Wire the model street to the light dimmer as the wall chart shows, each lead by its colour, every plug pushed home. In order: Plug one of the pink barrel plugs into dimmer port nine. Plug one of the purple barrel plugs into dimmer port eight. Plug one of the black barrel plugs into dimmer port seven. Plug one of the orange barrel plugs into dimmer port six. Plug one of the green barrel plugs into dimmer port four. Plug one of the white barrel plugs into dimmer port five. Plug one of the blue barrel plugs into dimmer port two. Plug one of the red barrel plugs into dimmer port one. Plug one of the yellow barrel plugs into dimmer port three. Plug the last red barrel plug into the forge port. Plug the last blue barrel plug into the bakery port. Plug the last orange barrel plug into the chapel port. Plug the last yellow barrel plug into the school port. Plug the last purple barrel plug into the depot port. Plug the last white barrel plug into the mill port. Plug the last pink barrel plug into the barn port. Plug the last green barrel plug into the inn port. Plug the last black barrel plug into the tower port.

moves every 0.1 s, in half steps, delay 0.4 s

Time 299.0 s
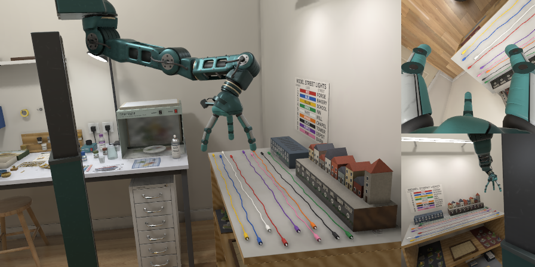C514 R518569495500600500594500535148t500416653i573542653m427542653e478504535

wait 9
R502502501
R509510504499496494500t500506500i495497500m505497500
R519520512498490489500t500512500i490494500m510494500
R526536525499482482500t500511500i490494500m510494500
R535546534499474474500t500509500i491495500m509495500
R532550547499470469500t500506500i491495500m509495500
R527546558497466465500t500505500i491495500m509495500
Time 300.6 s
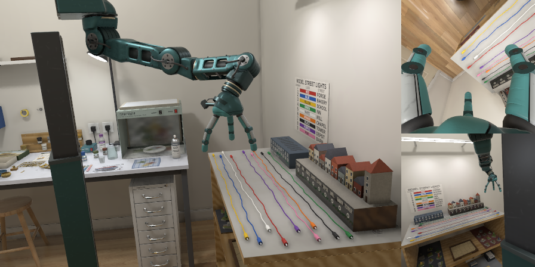C514 R519570496502600500593498536148t500417653i572541653m428541653e478506536

R511534566493464462500t500505500i491495500m509495500
R500520570492462464500t500507500i491495500m509495500
R483506575491462466500t500508500i491495500m510495500
R470496580488464466500t500508500i490494500m510494500
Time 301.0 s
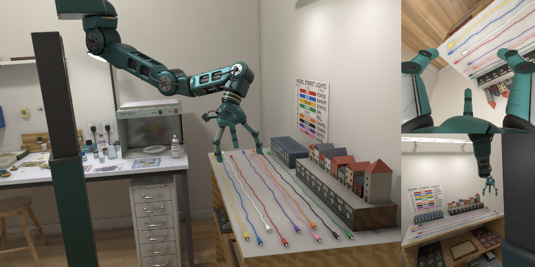C514 R526579503519598501584483552120t500431653i559534653m441534653e472526543

R457484580487466468500t500508499i490494499m510494499
R451474578487468470500t500508500i490494495m510494494
R449468567489472474500t500508500i490494490m510494490
R453470555491476478500t500509500i489494485m511494485
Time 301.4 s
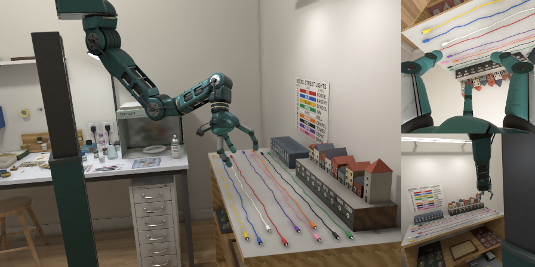C514 R527584518543590505559468574098t500439653i548528653m452528653e456548555

R464476541492482484500t500512494i490494488m510494489
R477482528496488489500t500512490i491495493m509495493
R489492514t500511487i491495498m509495498
Rt500512489i490494500m510494500
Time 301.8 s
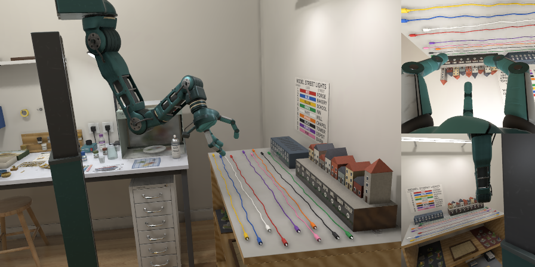C514 R517579535560579509533465588071t500449653i535520648m465520648e436562566

R500500500500498500500t500509493i490494500m510494500
Rt500507497i495497500m505497500
Rt500505499i496498499m504498499
Rt500505500i498499500m502499500
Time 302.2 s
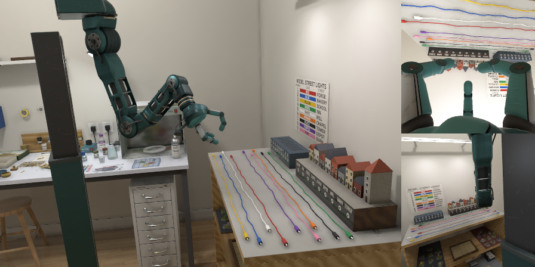C514 R511574541566574512521467592044t500463643i523514636m477513636e428565570

Rt500505500
Rt500506500
Rt500506500
Rt500505500
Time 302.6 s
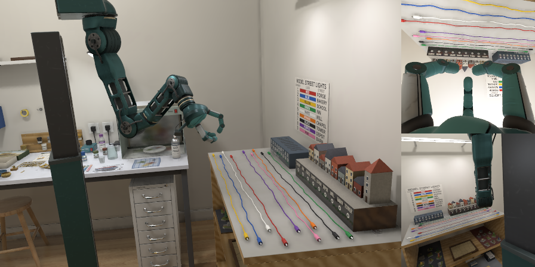C514 R511574541566574513520467592024t500474636i515509637m485509637e427565570

Rt500501500i499499499m501499499 B500500501
R500500500t500502498i495497497m504497497 B502500506
Rt500502500i500500499m500500499 B505500516
Rt500502499i498499499m502499499 B509500527
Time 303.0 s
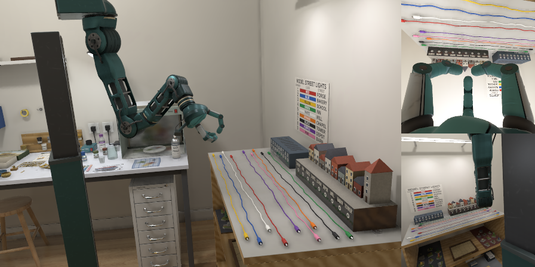C514 R511574541566574513520467592018t500480636i514508637m487508637e428565570

R505502504t500501501i502501501m498501501 B512500537
B515501547
R502500504i502501501m498501501 B517501556
B519501562
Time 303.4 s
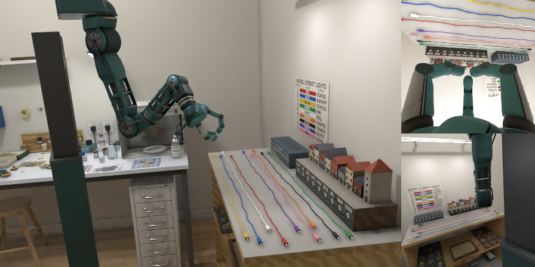C514 R512574543566574513519466592012t500483635i511506635m489506635e428565571

B521501567
R499500502 B523502574
B525502578
B526502579
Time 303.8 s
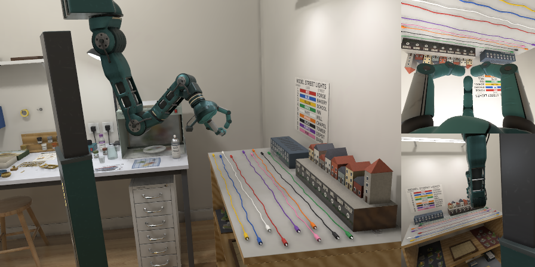C514 R521575564563574523506466594013t500485636i512507636m487507636e434565579

B525502578
B524502578
B524502576
B524502572
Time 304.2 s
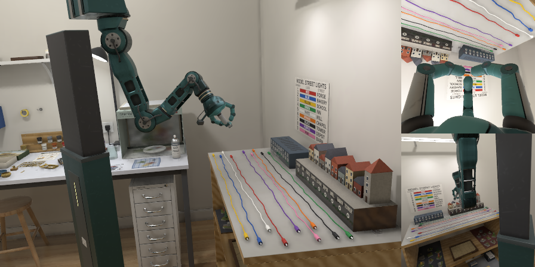C514 R527574593558574534488466593014t500485636i513508636m487508636e440565593

B521502566
B519501560
B517501552
B514501544
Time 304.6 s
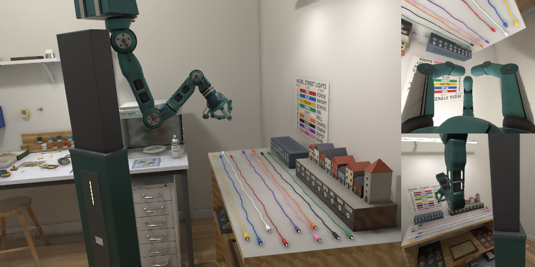C514 R527575635546574548464467587014t500485636i513508636m487508636e443565610

B511501535
B508501525
R501500496 B504501515
B504500504
